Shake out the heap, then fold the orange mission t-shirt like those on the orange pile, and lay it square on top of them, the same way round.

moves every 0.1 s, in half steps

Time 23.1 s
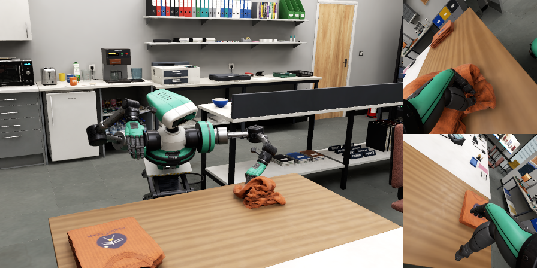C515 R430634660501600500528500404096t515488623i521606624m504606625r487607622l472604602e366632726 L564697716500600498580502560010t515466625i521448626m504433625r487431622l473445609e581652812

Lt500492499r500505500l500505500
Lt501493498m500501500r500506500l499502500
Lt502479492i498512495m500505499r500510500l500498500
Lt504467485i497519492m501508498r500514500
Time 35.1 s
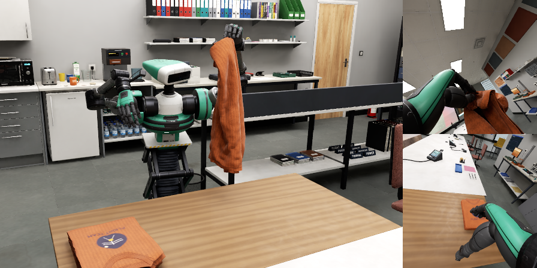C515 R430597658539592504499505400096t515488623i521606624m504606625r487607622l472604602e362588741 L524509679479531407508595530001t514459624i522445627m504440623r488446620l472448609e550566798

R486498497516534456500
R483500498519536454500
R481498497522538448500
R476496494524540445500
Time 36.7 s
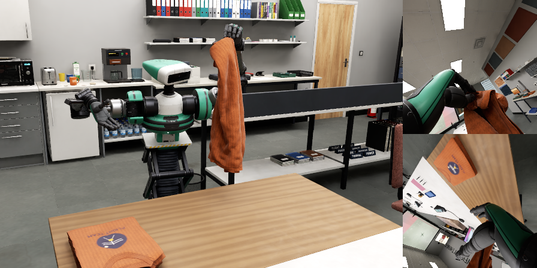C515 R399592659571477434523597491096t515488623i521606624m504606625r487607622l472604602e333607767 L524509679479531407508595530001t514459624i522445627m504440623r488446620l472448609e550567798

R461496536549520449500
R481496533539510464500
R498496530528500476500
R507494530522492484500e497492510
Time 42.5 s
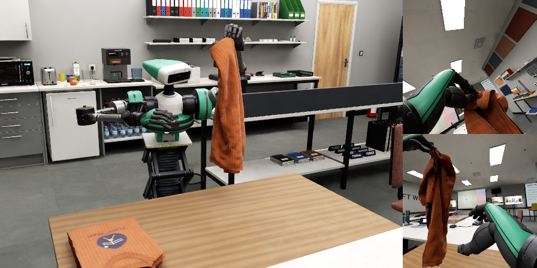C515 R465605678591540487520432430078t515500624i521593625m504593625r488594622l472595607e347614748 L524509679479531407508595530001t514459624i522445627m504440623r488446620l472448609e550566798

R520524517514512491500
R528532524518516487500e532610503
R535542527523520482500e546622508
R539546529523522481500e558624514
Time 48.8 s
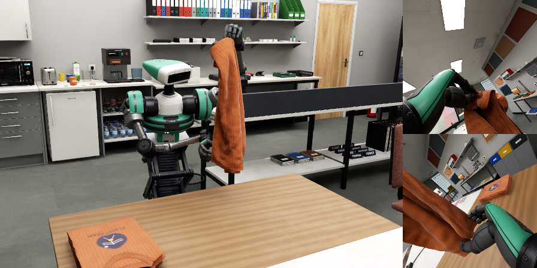C515 R517642689564517425424500435060t515509624i521584625m504584625r488585622l473579609e426657752 L524509679479531407508595530001t514459624i522445627m504440623r488446620l472448609e550566798

Rt500504500i500495500m500495500r500495500l500495500
Rt500504500i500495500m500495500r500495500l500495500
Rt500504500i500495500m500495500r500495500l500495500
Rt500504500i500495500m500495500r500495500l500495500
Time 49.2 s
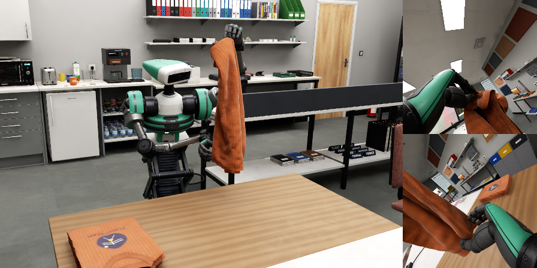C515 R517643689564517425424500435049t515514624i521577625m504577625r488578622l472573609e426657752 L524509679479531407508595530001t514459624i522445627m504440623r488446620l472448609e550566798

Rt500505500i500495500m500495500r500495500l500495500
Rt500505500i500495500m500495500r500495500l500495500
Rt500505500i500495500m500495500r500495500l500495500
Rt500505500i500495500m500495500r500495500l500495500
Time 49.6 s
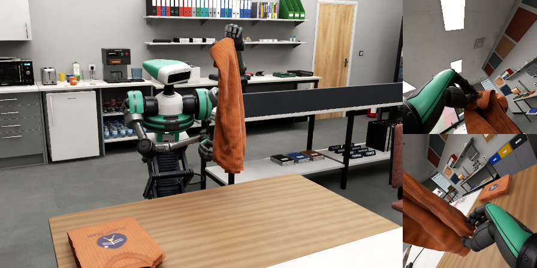C515 R517643689564517425424500435037t515519624i521571625m504571625r488572622l472566609e426657752 L524509679479531407508595530001t514459624i522445627m504440623r488446620l472448609e550566798

Rt500505500i500495500m500495500r500495500l500495500
Rt500505500i500495500m500495500r500495500l500495500
Rt500505500i500495500m500495500r500495500l500495500
Rt500505500i500494500m500495500r500495500l500495500
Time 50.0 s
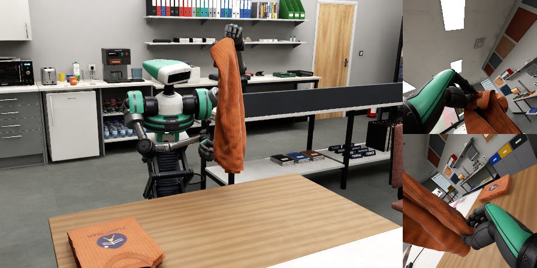C515 R517643689564517425424500435024t515525625i521564626m504564625r488565622l472560609e426657752 L524509679479531407508595530001t514459624i522445627m504440623r488446620l472448609e550566798

Rt500505500i500494500m500495500r500495500l500495500
Rt499505500i500494500m500495500r500495500l500495500
Rt499505500i500494500m500495500r500495500l500495500
Rt500505500i500494500m500495500r500495500l501495500
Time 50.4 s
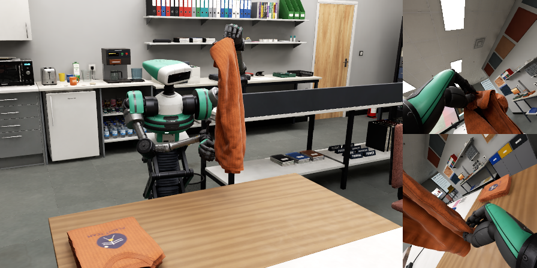C515 R517643689564517425424500435011t515531625i521557626m504558626r488559622l472553609e426657752 L524509679479531407508595530001t514459624i522445627m504440623r488446620l472448609e550566798

Rt500506500i500494500m500495500r500495500l501496500
Rt500506500i500493499m500495500r500495500
Rt500506500i500493498m500494500r500495500
Rt500506500m500494500r500495500
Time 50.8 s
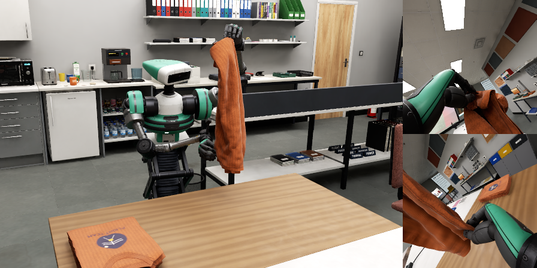C515 R517643689564517425424500435001t515536625i521551626m504553626r488552622l473549609e426657752 L524509679479531407508595530001t514459624i522445627m504440623r488446620l472448609e550566798

Rt500507499i500497499m500496499r500494500
Rt502520493i499489496m500494497
Rt504533485i498481492m501490494
Rt505541478i497476488m501488493
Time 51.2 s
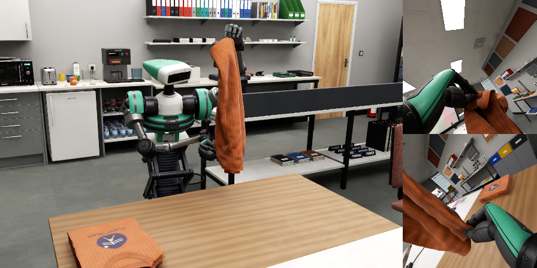C515 R517643689564517425424500435000t515536626i521550626m504551627r488547622l473549609e426657752 L524509679479531407508595530001t514459624i522445627m504440623r488446620l472448609e550566798

hold
hold
hold
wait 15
R488486496497498505500e484490483 L504504505500498500500
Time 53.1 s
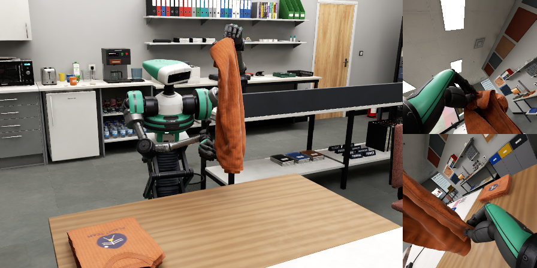C515 R517643689564517425424500435000t515537625i521551626m503551626r488546622l473549609e426657752 L524509679479531407508595530001t514459624i522445627m504440623r488446620l472448609e550566798

R478472491495496511500e473484470 L512512508502496501500
R467460485492494516500e461476462 L516518513503496499500
R465458484493494519500e459478466 L518520514504496500500
R462452483491492522500e456478468 L521522515504494500500
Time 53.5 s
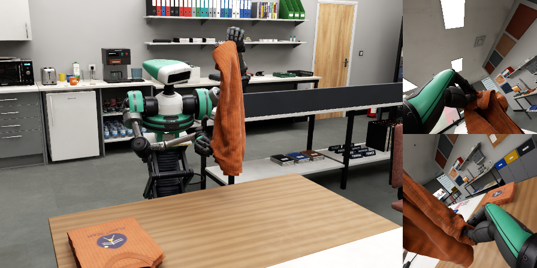C515 R511636686565520427427489432000t515537625i521551626m503551626r488546622l473549609e419653746 L527513681481533408507594532001t514459624i522445627m504440623r488446620l472448609e552565803

R462452483491492522500e455480470 L523524516504494500500
R456444480490492524500 L524528519505494498500
R455442479489492526500 L524530519505494498500
R450436479488490528500e447480477 L526530520507494499500
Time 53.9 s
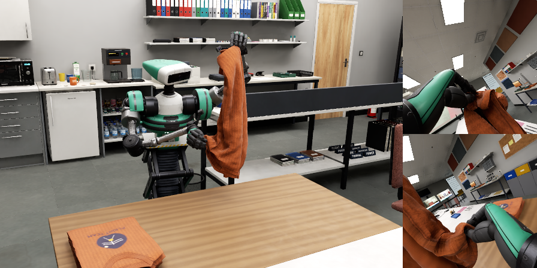C515 R503626682565527429434473430000t515537625i521551626m503551626r488546622l473549609e409649740 L533518684485536408506593536001t514459624i522445627m504440623r488446620l472448609e555564810

R448434478487490529500 L526532520507492499500
R445432476487490529500 L530534520507492499500
R444428473484490530500 L529534522507492499500
R443428475486488531500e432452479 L531536523508492502500e517504533
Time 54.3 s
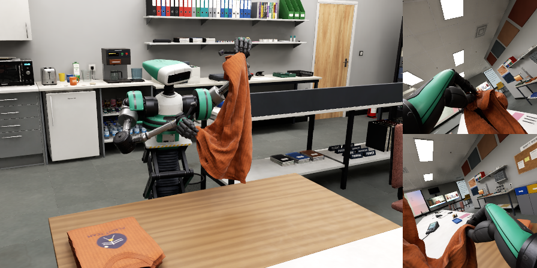C515 R492613677564534431447454429000t515537625i521551626m503551626r488546622l473549609e398643735 L539526688490541409504591540001t514459624i522445627m504440623r488446620l472448609e557563817

R441426474485488533500e430446482 L531536523507492499500e521514529
R441426474485488533500e432444488 L531538523507492499500e523520525
R442426473485490533500e435446491 L531538523507492499500
R442426473485488533500e437444497 L531538523507492499500
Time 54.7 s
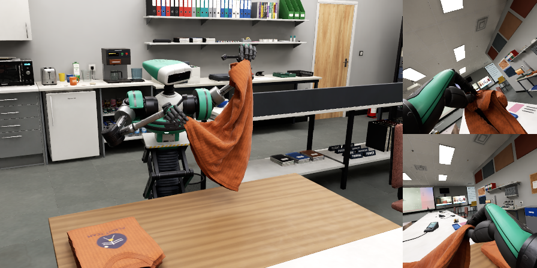C515 R481598671561541432466436431000t515538625i521551626m503551626r488546622l473549609e384632733 L545533692495545411502589545001t514459624i522445627m504440623r488446620l472448609e561566823

R441426474485488533500e439444500 L532538521509492500500
R441426474486488531500e444444505 L530536520507492499500
R443428475486490531500e449446507 L529538522507492499500
R445430476486490531500e454446510 L530536520507492499500
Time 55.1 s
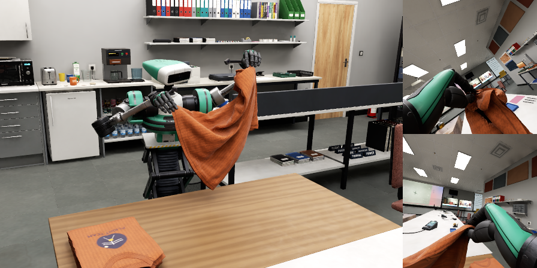C515 R469584666556548433487425436000t515538625i521551626m503551626r488546622l473549609e372621733 L552541696501549413499587549001t513459624i522446627m504440623r488446620l472448609e564570828

R448436478487490529500e461450511 L528534519507492499500
R450436479488490528500i497476488 L527532518507492499500
R452438480489490526500 L525532517507492499500
R454442481489492526500 L523530516507494499500
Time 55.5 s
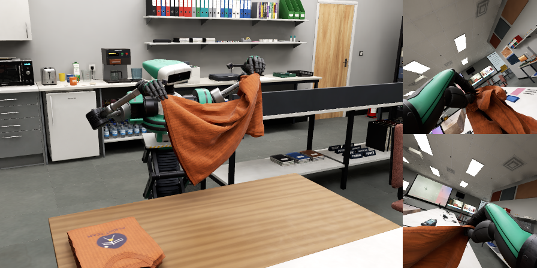C515 R459571661551553432507419442000t515538625i522551626m503551626r488546622l473549609e365611735 L558548700506553416496585553001t513459624i522446627m504440623r488446620l472448609e567574832

R458448481490492524500 L523526516504494500500
R462452483491492522500 L521524515504494500500
R465456484490492520500 L520524513504496500500
R469460486491494518500 L517520511504496500500
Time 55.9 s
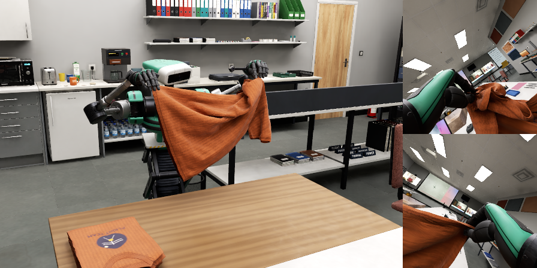C515 R451561657546556431523418448000t515538625i522551626m503551626r488546622l473549609e363604737 L563554703509556418494583556001t513459624i522446627m504440623r488446620l472448609e569577835

R472466488493496514500 L515516510504496500500
R485478494495498509500 L507508508
R494490499
hold
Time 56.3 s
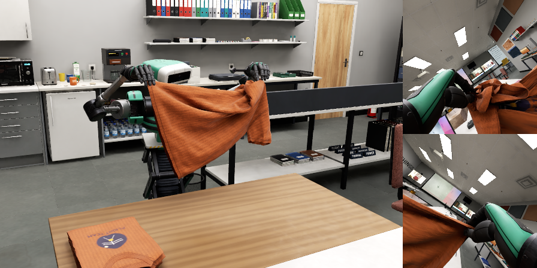C515 R447557655543557430530418452000t515538625i522551626m503551626r488546622l473549609e363602737 L565556704510558419493582557001t513459624i522446627m504440623r488446620l472448609e569579836

hold
hold
R513490505498498499500 L496512498503502499500
R527480509496498498500e517486493 L493526496505504498500
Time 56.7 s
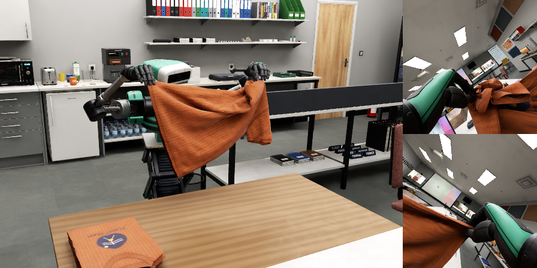C515 R448556656544557430530418452000t515538625i522551626m503551626r488546622l473549609e363601737 L564557704510558419494581558001t513459624i522446627m504440623r488446620l472448609e569579836

R539470511495496497500e522482491 L489538495507506499500
R545466514496496495500 L488542496509508500500
R549464514496496495500 L485550494512508499500
R553456516494496495500 L483552494512508499500
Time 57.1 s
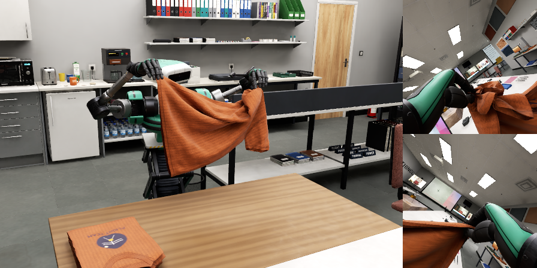C515 R457550658547553430529415455000t515538625i522551626m503551626r488546622l473549609e369598735 L562566703506563423497578563001t513459624i522446627m504440623r488446620l472448609e570580836

R559454517493496496500 L481558493512510499500
R562452519491496495500 L481560493512510499500
R566450520492494494500 L481564493513510500500
R568446521492494494500 L481566493513512500500
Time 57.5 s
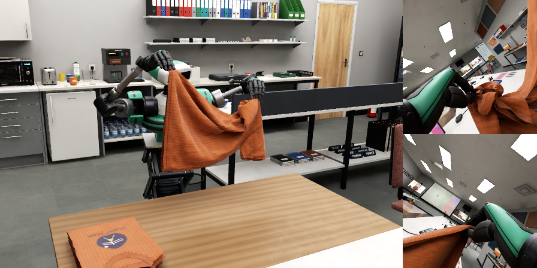C515 R469540661551548429528412461000t515538625i522551626m503551626r488546622l473549609e379594732 L558578702502569428502572569001t513459624i522446627m504440623r488446620l472448609e571581835

R569446520492494494500 L480568492514512498500
R570444520492494494500e558464501 L480568492514512498500e501502494
R570446520492494494500 L477568493516512499500e504510484
R568446521490496493500 L477566493514512498500
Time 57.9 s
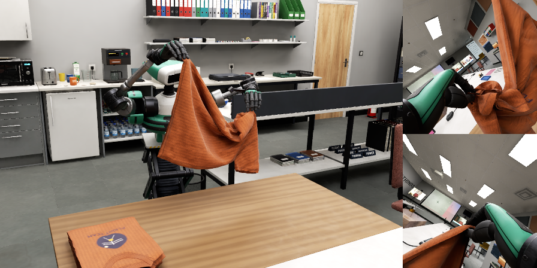C515 R484529665556542429526409466000t515538625i522551626m503551626r488546622l473549609e392587732 L554593700496576435508565576001t513459624i522446627m504440623r488446620l472448609e571582832

R566450520492496494500 L480566492513510500500
R564450519492494494500 L482564491513510500500
R561452518492494494500 L481560493513510500500
R556454518492496494500 L483554494512510499500
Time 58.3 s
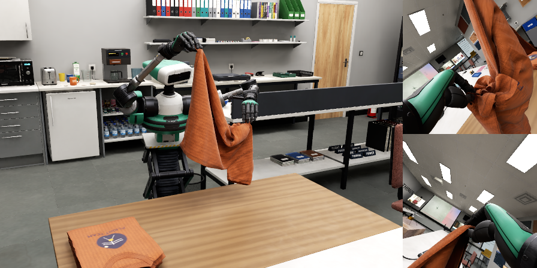C515 R497519668560536429523407472000t515538625i522551626m503551626r488546622l473549609e404581735 L550606698492582443514557581000t513458624i522446627m504440623r488446620l472448609e572584828

R550458517493496496500 L485548494510508498500
R546462515493496496500 L487546495510508498500
R539468511 L487540495509506500500
R533472510496498495500 L488534496506506501500t507466482i496526488
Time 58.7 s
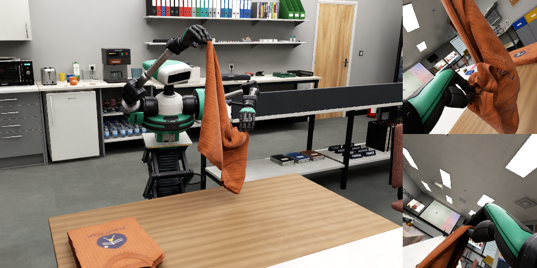C515 R507512671563532429522405476000t515538625i522551626m503551626r488546622l473549609e415576739 L547616697490586450519551584000t513458624i522446627m504440623r488446620l472448609e572586825

R519482507 L493520496t505481491i498513495m500496501r500491502l498491502
Lt502513501i499485501m500483502r500480503l497478503
Lt502535501i500468499m500477502r500470502l499467500
R497498501 Lt503541501i499463499m500476501l502472497
